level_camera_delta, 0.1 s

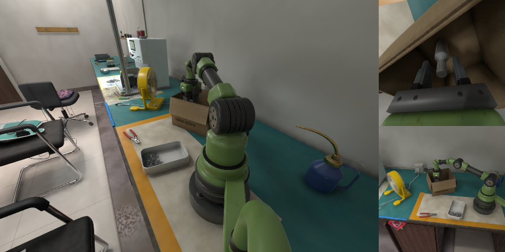R 8 307 723, 0 100 0, 83 0 56, 44. Camera 428, 0 53 85, 100 0 0

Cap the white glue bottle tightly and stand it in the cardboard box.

R500497500
